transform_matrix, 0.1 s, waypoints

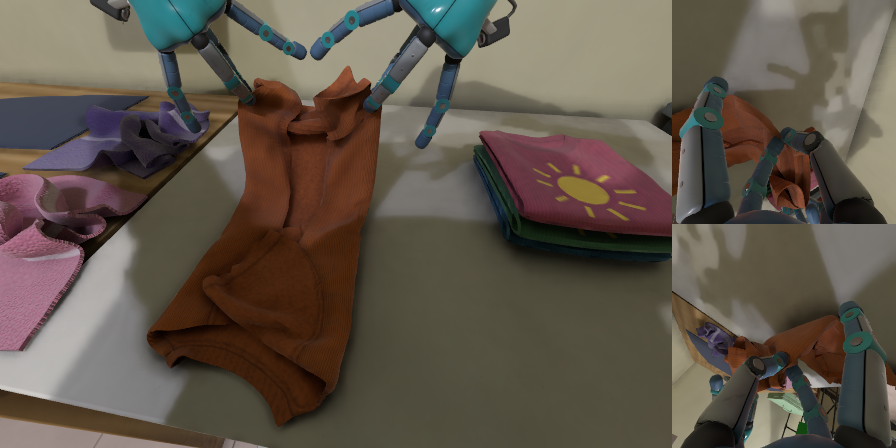R 457 14 139, 5 55 -83, -99 11 1, 0, tips 0 -3 124, 75 0 122, 0 10 123, -75 0 122. L 466 172 137, 37 -27 -89, 82 55 18, 0, tips 0 4 124, 76 0 122, 0 -9 124, -81 0 120. Base. Head 9 46. Camera 157 12 243, 69 10 -72, 15 -99 0
right matrix: -0.102 -0.993 0.052 0.457 -0.828 0.114 0.549 0.014 -0.551 0.013 -0.834 0.139; gripper: 0.000; thumb: 0.000 -0.003 0.124; index: 0.075 0.000 0.122; middle: 0.000 0.010 0.123; ring: -0.075 0.000 0.122
left matrix: -0.436 0.818 0.375 0.466 0.795 0.545 -0.267 0.172 -0.422 0.181 -0.888 0.137; gripper: 0.000; thumb: 0.000 0.004 0.124; index: 0.076 0.000 0.122; middle: 0.000 -0.009 0.124; ring: -0.081 0.000 0.120
base: 0.000 0.000 0.000
head: 0.151 0.799

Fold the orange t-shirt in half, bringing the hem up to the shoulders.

right matrix: -0.053 -0.997 0.052 0.452 -0.826 0.074 0.559 0.015 -0.562 -0.013 -0.827 0.141; thumb: 0.000 0.019 0.107; middle: 0.000 -0.021 0.099
left matrix: -0.415 0.829 0.374 0.461 0.806 0.526 -0.273 0.173 -0.423 0.188 -0.886 0.139; thumb: 0.000 -0.019 0.107; index: 0.077 0.000 0.121; middle: 0.000 0.025 0.097; ring: -0.085 0.000 0.117
base: -0.001 0.000 0.000
